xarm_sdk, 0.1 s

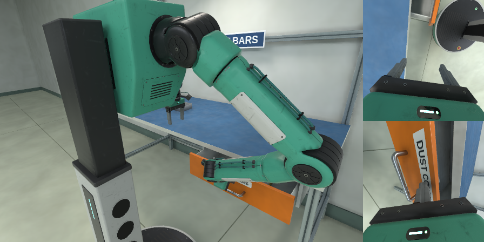R 360 -224 739, 76 0 -65, 65 0 76, 0. L 406 178 929, -1 0 -100, -100 0 1, 90. Base. Camera -336 -596 1332, 66 66 -36, 69 -72 -5
right.set_servo_cartesian([359.9, -223.9, 738.7, 130.3, 0.3, 89.9])
right.set_gripper_position(0)
left.set_servo_cartesian([405.6, 177.9, 929.1, 179.3, -0.2, -89.8])
left.set_gripper_position(692)
base.move(0.0, 0.0, 0.0)

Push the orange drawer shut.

right.set_servo_cartesian([377.4, -225.0, 738.9, 130.1, 0.3, 89.9])
left.set_servo_cartesian([405.8, 177.8, 928.8, 179.3, -0.2, -89.8])
base.move(0.0, 0.1, 0.0)
